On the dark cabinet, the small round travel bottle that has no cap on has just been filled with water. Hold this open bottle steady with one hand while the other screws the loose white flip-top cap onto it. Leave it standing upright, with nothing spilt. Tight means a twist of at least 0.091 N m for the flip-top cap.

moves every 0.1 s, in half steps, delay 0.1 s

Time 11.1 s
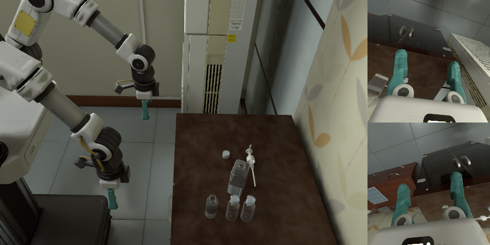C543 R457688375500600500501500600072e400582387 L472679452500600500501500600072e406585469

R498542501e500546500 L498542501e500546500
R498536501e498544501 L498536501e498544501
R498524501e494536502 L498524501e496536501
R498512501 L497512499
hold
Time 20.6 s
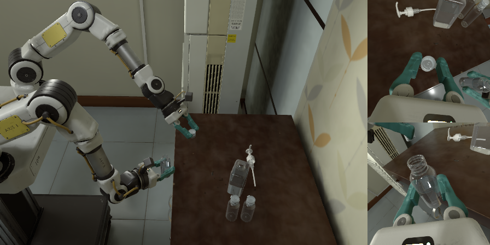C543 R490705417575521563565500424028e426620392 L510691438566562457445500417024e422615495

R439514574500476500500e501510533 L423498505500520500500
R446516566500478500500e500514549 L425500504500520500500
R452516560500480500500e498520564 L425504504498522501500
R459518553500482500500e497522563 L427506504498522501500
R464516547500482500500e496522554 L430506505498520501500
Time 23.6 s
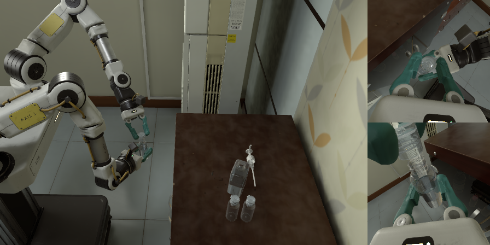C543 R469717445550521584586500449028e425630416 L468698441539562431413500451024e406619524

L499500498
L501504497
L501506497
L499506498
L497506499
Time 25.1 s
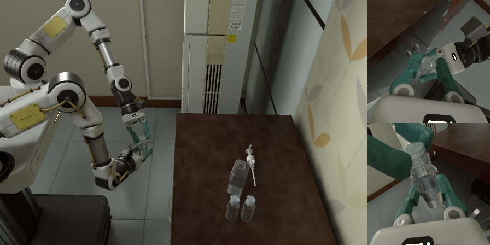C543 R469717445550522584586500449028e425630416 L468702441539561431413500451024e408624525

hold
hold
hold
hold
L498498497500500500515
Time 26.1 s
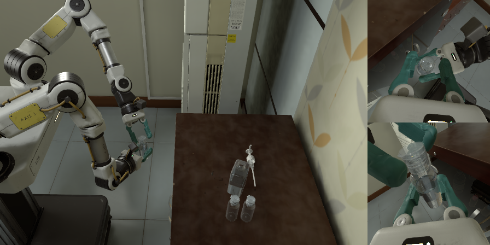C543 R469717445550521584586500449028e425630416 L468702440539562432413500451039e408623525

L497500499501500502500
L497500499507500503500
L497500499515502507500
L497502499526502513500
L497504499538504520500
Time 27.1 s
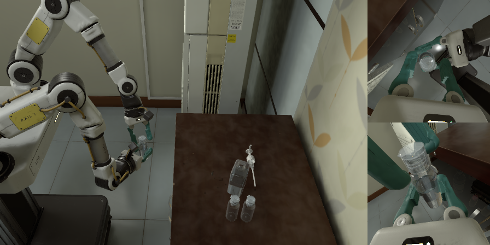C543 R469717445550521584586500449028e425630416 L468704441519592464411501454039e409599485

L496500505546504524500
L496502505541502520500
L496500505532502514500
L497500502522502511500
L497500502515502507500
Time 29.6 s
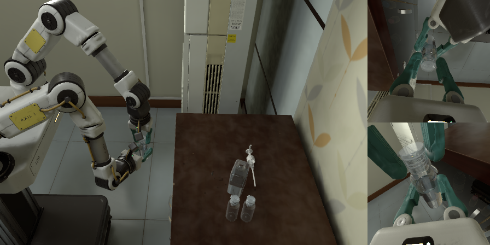C543 R469717445550521584586500449028e425630416 L467704442500600500405500530024e412602468

L500500500500618500500
L500498500500620500500
L498498501500622500500
L497498499500622500500e514512531
L497498499502620499500
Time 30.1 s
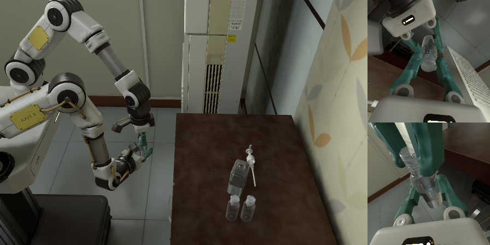C543 R469717445550521584586501449028e425630416 L467704442500600499477501597024e414603474

R497500499 L500498500502620499500
L500498500502620499500
L500498500501622502500
L500498500502620499500
L500498500502620499500
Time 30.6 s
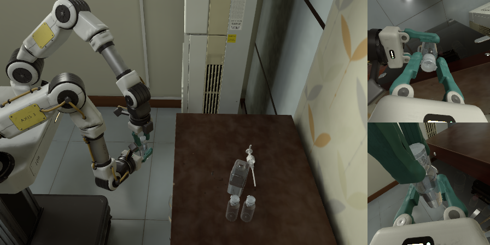C543 R469717445550521584586501449028e425631416 L467705442499600499572501569024e417606481

L500498500501620497500e506506513
L500498500499620498500e504502502
L499498498499620498500e501500497
L499498498501620497500e499500496
L499498498501622497500e499500496
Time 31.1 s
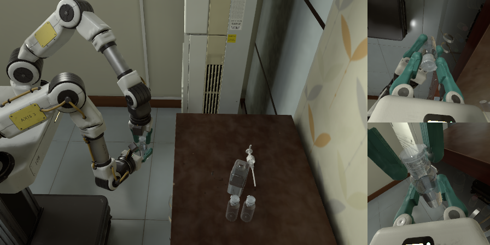C543 R469717445550521584586500449028e425631416 L467705442499600499597501474024e419608484

L500498500501622497500e500500500
L500498500499618498500e501500502
L500498500499604498500
L499498498499586498514e499498498
L497498499499552498500
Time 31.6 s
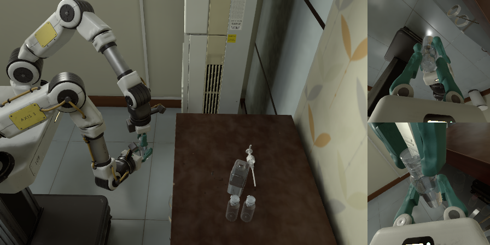C543 R469717445550521584586500449028e425630416 L467705442499600500533500405024e419608484

L497496499499524498500
hold
L500498500500498500500
L499500498500476500500
L497498499500446500500
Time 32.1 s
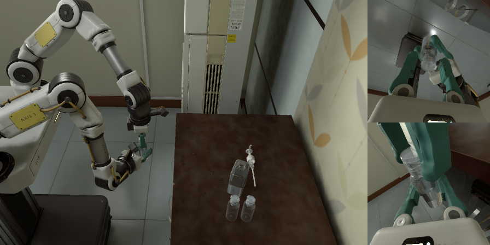C543 R469717445550521584586500449028e425631416 L467705442500600500518500402038e418608484

L497498499500416500500
L497498499500394500500
L498498501500382500500
L497498499500380500500
L497498499500382500500
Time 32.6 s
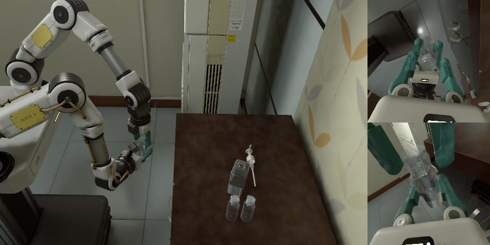C543 R469717445550521584586500449028e425631416 L467705442500600500584500445038e417605479

L497498499500380500500
L500498500500380500500
L500498500501380502500
L498498501501380502500
L497498499500380500500
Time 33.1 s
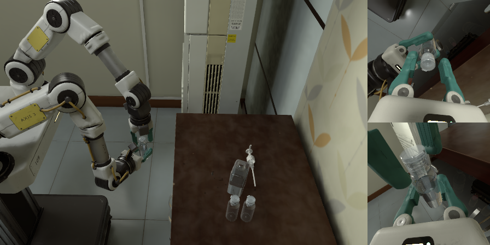C543 R469717445550521584586500449028e425631416 L467705442500600500590501544038e414603472

L497498499502392499500
L497498499500410500500
L498498501500442500500
hold
hold
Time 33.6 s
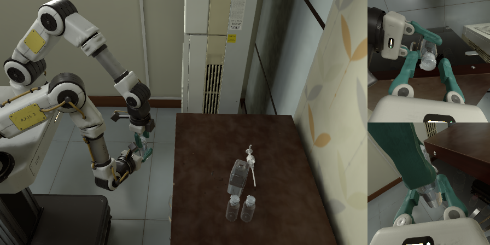C543 R469717445550521584586500449028e425631416 L467705442500600500535500594038e412602467

L499498498500500500481
hold
hold
hold
hold
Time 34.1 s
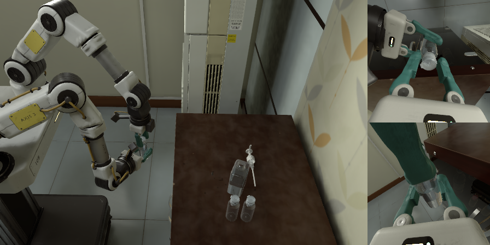C543 R469717445550521584586500449028e425631416 L467705441500600500535500594024e412602467

hold
hold
hold
L498498501500500500490
hold
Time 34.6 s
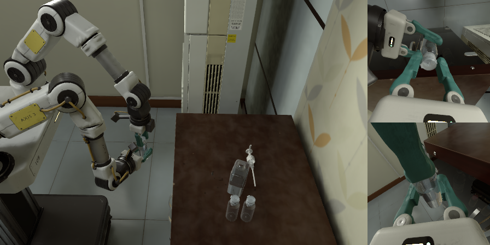C543 R469717445550521584586500449028e425631416 L467705441500600500535500594024e412602467

hold
hold
hold
hold
L497498499500502500500
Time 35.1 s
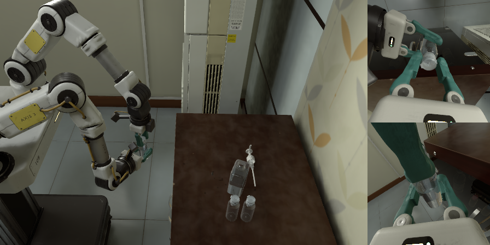C543 R469717445550521584586500449028e425630416 L467705442500600500535500594023e412602467

L497500499500522500500
L497500499500550500500
L498500501500580500500
L498498501500604500500
L498498501500616500500
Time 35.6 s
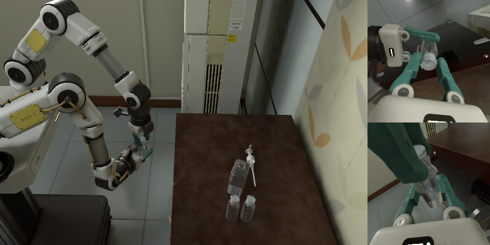C543 R469717445550521584586500449028e425631416 L467705441500600500569501573023e413603469

L498498501499620498500
L498500501499620498500
L498500501502618499500
L498500501502622499500
L500498500499620498500
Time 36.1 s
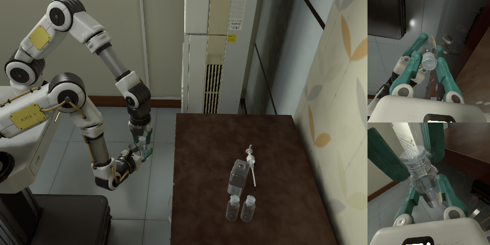C543 R469717445550521584586500449028e425631416 L467705442499600500598501478023e415604475

L498500501499618498500
L498500501499614498500
L500500500501598497500
L500498500500580500500
L500498500500560500500
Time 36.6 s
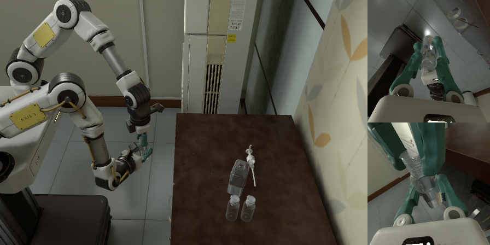C543 R469717445550521584586500449028e425631416 L467705442500600500540500408023e418606482

L500498500500548500500
L500500500501536497500
L500500500501528497500
L500498500500518500500
hold
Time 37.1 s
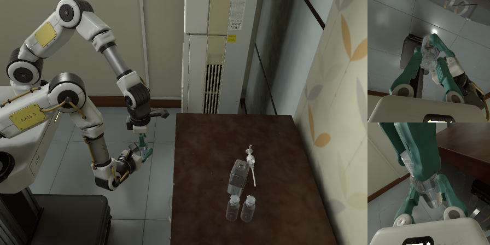C543 R469717445550521584586500449028e425631416 L467705442500600500506500400023e419608484

hold
hold
L499498498502500499520
hold
hold
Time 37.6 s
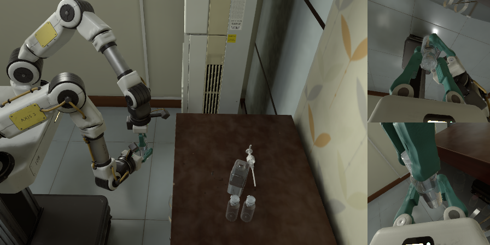C543 R469717445550521584586501448028e425631416 L467705442499600500504500400023e419608485

hold
hold
hold
L497494499
L497480502
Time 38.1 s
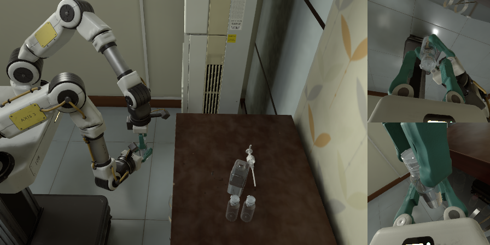C543 R469717445550521584586500449028e425631416 L467705442500600500504500400043e419608484

L494462509
L486442522
R500496500 L479434539
R504490499 L469444558
R512480499 L466460570
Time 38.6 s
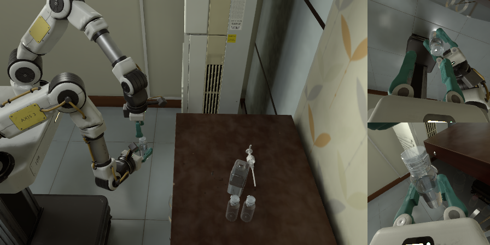C543 R469717445550521584586500449028e425631416 L465693447500600500504500400043e412602487

R526468499 L464476574
R543458499 L465486566
R561456497 L474492547
R574456497 L483494529
R581464495
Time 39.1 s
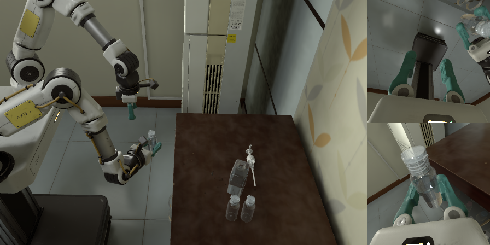C543 R479709445550521584586500449028e424626414 L457689462500600500504500400043e399594492

R584472495
R583482496
R578490497
R571500494
R561506494
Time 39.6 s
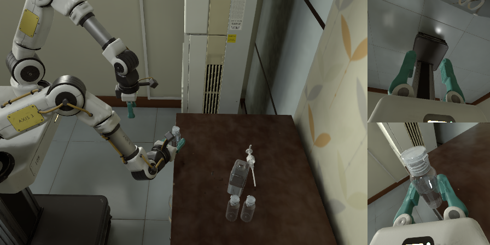C543 R500704444549521584586500450028e427630412 L457689463500600500504500400043e398593492

R551512496
R539516497
R526520499
R515518497
R506514498
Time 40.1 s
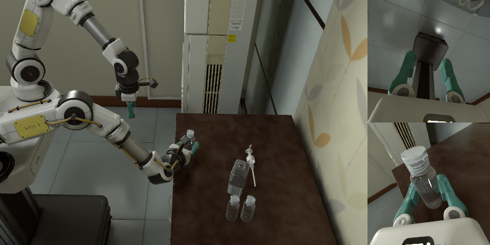C543 R511708444550521584586500449028e430640409 L457689463500600500504500400043e398593492

R502508499
hold
hold
R497500499500500500534
hold
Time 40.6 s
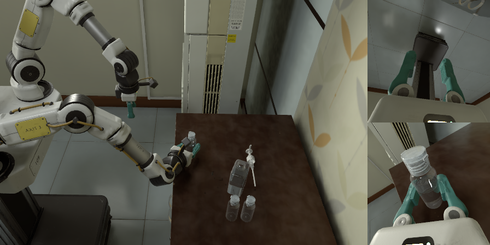C543 R512709444550521584586500449028e431642408 L457689463500600500504500400043e398593492

R497502499
hold
hold
hold
R496496498
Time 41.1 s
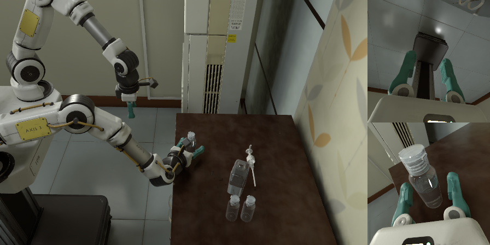C543 R512710444550521584586500449062e431643408 L457689463500600500504500400043e398593492

R490494490
R483492475
R472486456
R466478441
R462470434
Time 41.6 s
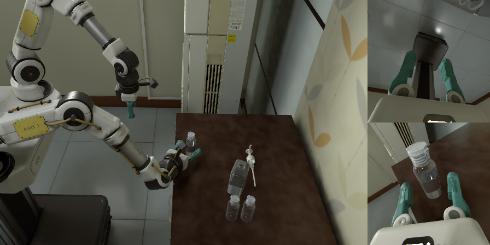C543 R508708438550521584586500449062e431639408 L457689463500600500504500400043e398593492

R463466436
R470468453
R480474468
R489484484
hold
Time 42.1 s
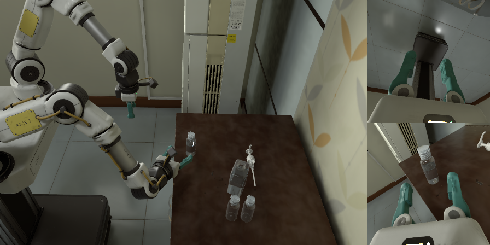C543 R501701426550521584586500449062e429630404 L457689463500600500504500400043e398593492

hold
hold
hold
hold
hold
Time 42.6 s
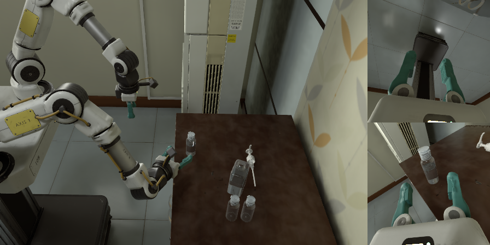C543 R501701426550521584586500449062e429630404 L457689463500600500504500400043e398593492

hold
hold
hold
hold
hold
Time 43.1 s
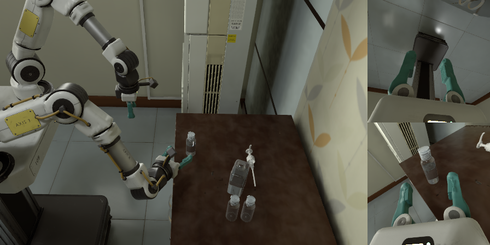C543 R501701426550521584586500449062e429630404 L457689463500600500504500400043e398593492

hold
hold
hold
hold
